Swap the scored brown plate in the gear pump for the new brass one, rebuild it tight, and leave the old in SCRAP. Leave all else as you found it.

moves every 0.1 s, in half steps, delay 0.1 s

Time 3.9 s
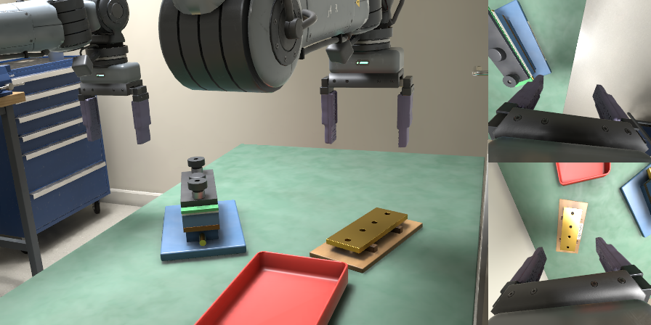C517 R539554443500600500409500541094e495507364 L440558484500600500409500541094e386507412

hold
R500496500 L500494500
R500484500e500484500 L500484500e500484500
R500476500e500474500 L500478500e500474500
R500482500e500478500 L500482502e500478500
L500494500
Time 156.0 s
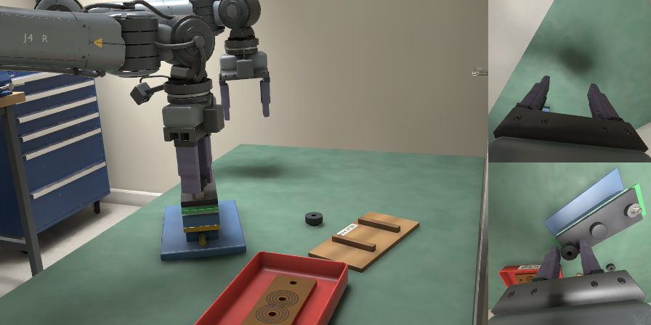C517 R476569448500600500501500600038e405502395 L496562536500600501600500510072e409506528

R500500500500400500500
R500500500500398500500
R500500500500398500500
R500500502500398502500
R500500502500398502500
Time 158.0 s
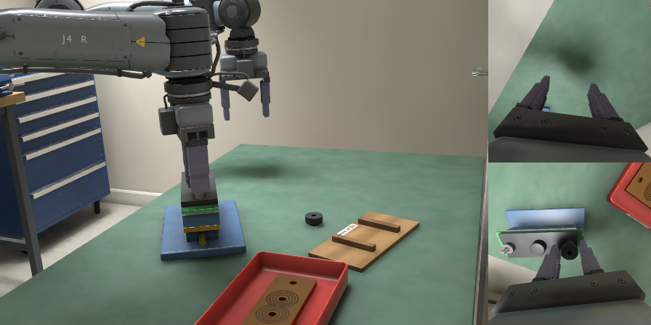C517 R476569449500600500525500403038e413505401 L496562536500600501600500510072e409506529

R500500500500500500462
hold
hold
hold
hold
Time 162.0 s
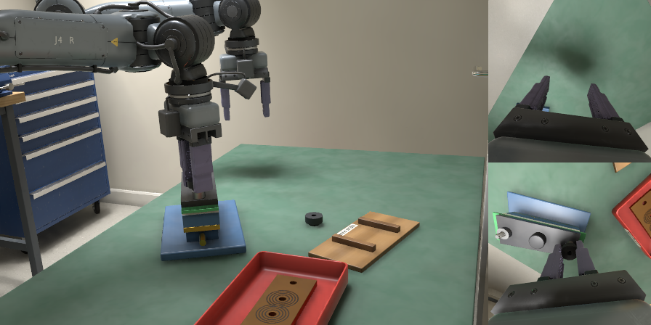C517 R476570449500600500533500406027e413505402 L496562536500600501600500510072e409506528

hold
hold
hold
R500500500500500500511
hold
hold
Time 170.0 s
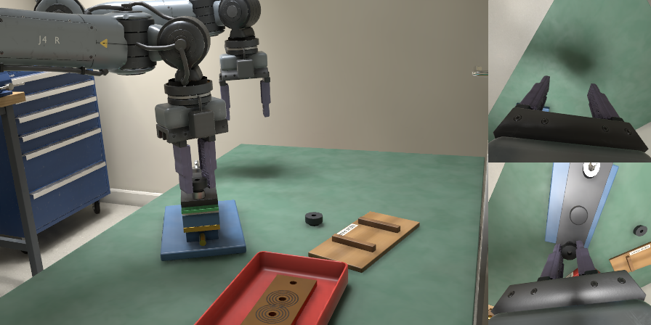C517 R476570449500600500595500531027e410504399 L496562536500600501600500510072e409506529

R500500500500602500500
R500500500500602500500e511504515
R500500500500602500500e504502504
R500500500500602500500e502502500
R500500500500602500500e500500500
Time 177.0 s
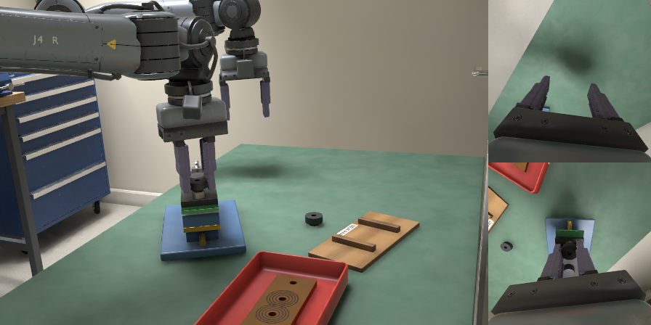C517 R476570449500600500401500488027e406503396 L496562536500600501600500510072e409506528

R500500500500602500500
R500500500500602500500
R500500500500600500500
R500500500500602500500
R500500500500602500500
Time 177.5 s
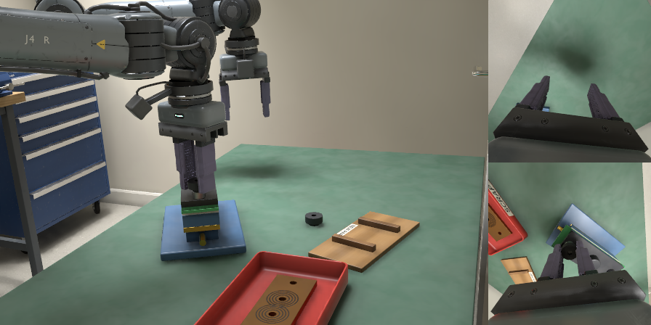C517 R476570449500600500443500582027e404502395 L496562536500600501600500510072e409506528

R500500500500602500500
R500500500500602500500
R500500500500602500500
R500500500500602500500
R500500500500602500500
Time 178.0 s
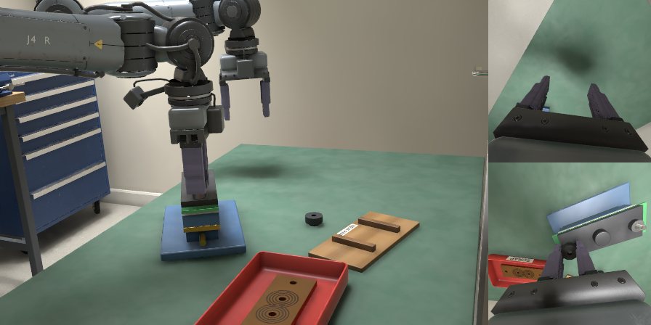C517 R476570449500600500536500593027e406503396 L496562536500600501600500510072e409506528

R500500500500600500500
R500500500500602500500
R500500500500602500500
R500500500500602500500
R500500500500602500500e521508523
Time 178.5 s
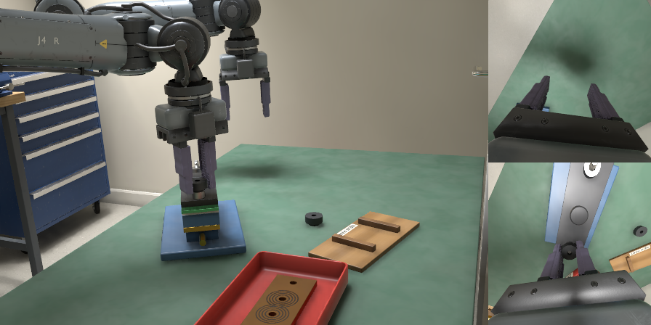C517 R476570449500600500595500531027e409504399 L496562536500600501600500510072e409506528

R500500500500602500500
R500500500500602500500e511504517
R500500500500602500500e502500506
R500500500500602500500e500500502
R500500500500598500500e502500500
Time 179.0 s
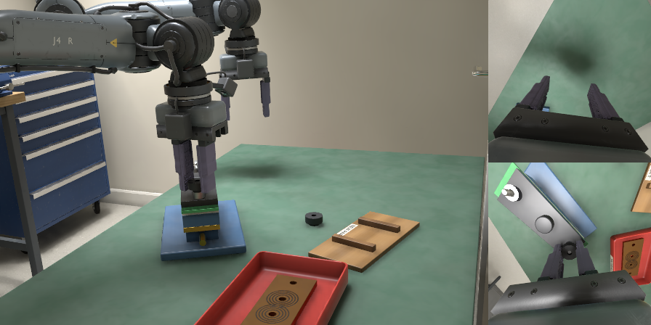C517 R476570449500600500579500439027e412505402 L496562536500600501600500510072e409506528

R500500500500582500500e500500498
R500500500500564500500
R500500500500556500500e502500500
R500500500500550500500
R500500500500532500500
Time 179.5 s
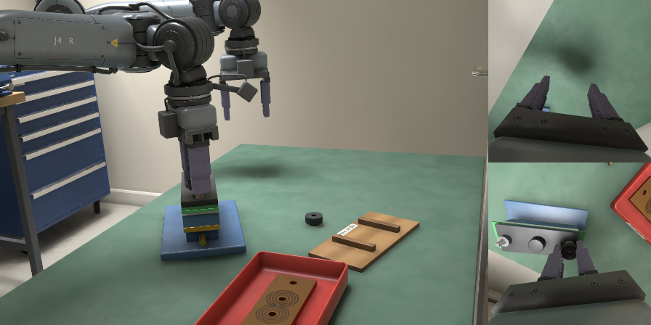C517 R476570449500600500528500404027e412505403 L496562536500600501600500510072e409506528

R500500500500514500500
hold
hold
R500500500500504500515
hold
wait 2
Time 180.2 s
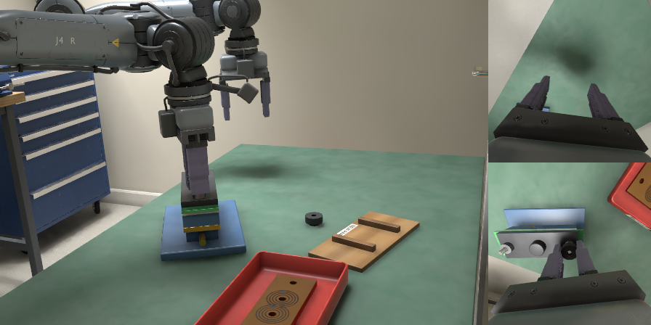C517 R476570449500600500526500403027e412505403 L496562536500600501600500510072e409506528

hold
hold
R502484502500498500500e520500467
R504456502500496500500e555496421
R516452501500472500500e558494433
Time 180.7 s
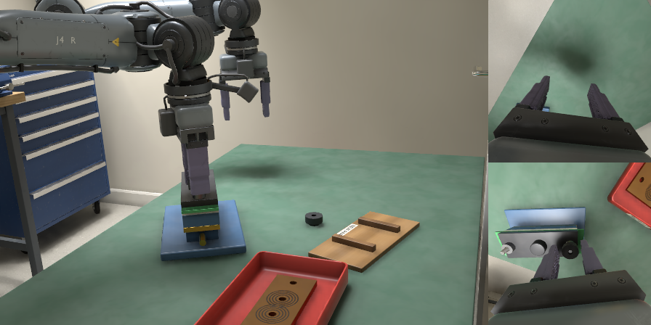C517 R477566449501600500526500404042e418504395 L496562536500600501600500510072e409506528

R532476508500430500500
R543498521500402502500
R547506521500394502500
R551508517500394500500
R549510517502394500500
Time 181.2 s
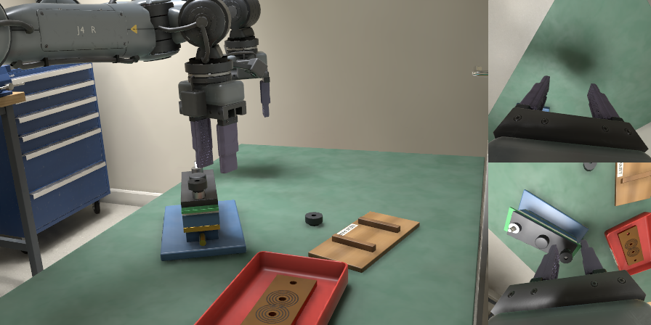C517 R487564452500600499585500448042e422506400 L496562536500600501600500510072e409506528

R549510519502394500500
R549510519500396498500
R549510517500394498500
R549508517500394500500
R549508519502394500500
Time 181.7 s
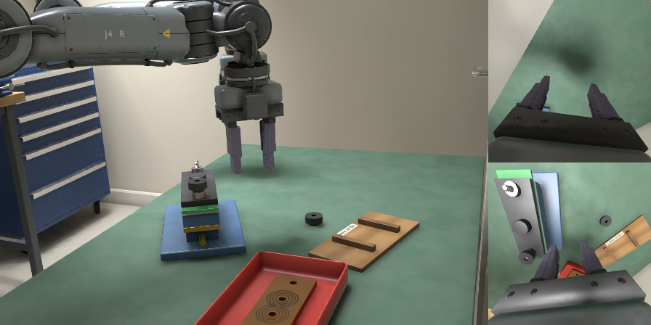C517 R502567458500600499584500554042e426506410 L496562536500600501600500510072e409506529

R551510519502394500500
R549510517500394500500
R549508517500394500500
R549510519500394500500
R547512519500394500500
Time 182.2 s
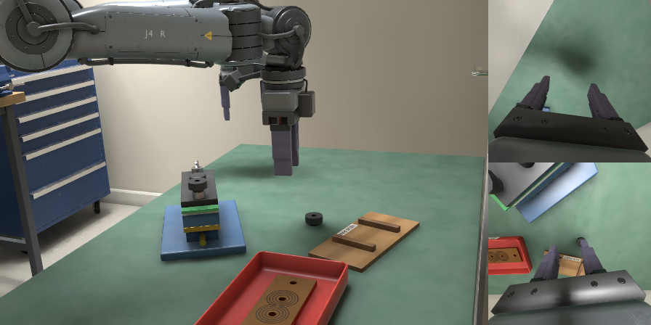C517 R515570463500600500498500600042e438505417 L496562536500600501600500510072e409506529

R541522515502396500500
R531536512502396500500
R518544507500408500500
R508542502500430500500
R500532498502456500500
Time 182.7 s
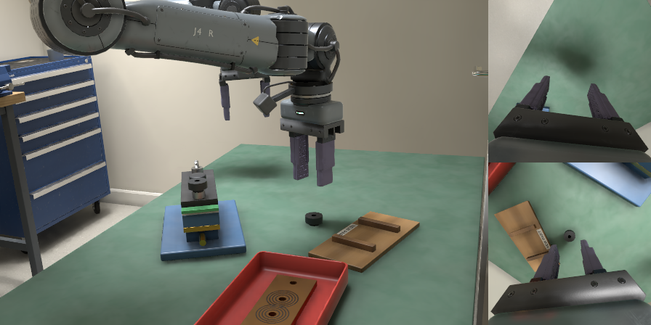C517 R523578466500600499425500566042e452502418 L496562536500600501600500510072e409506529

R500514498502482500500
hold
R500500502
hold
hold
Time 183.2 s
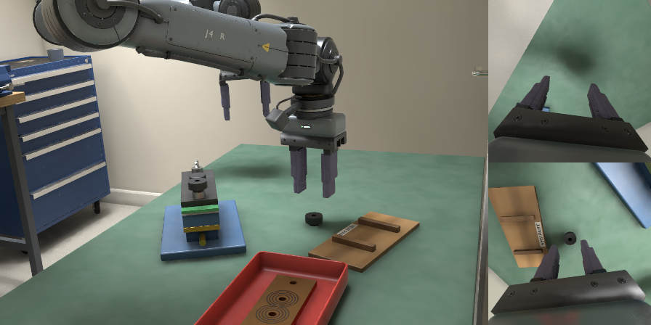C517 R523581466499600500416499555042e453501417 L496562536500600501600500510072e409506528

R498518500
R498538500
R498548500
R500548500
R500538498
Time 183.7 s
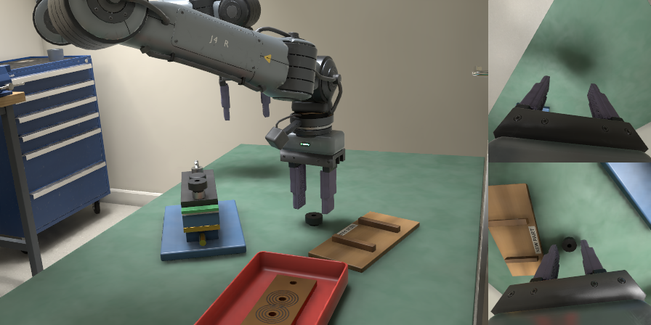C517 R522592466499600500417499555042e457500417 L496562536500600501600500510072e409506528

R500524498500500498500
R500512500
hold
hold
hold
hold
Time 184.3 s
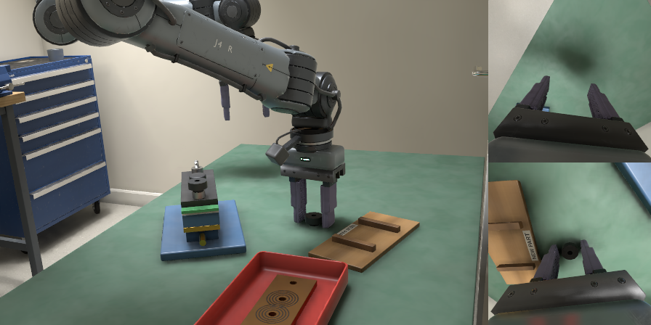C517 R522594465500600500417500555042e458499418 L496562536500600501600500510072e409506528

R500500500500500500460
R500500500500500500460
R500500500500500500460
hold
R500500500500500500471
hold
R500484502
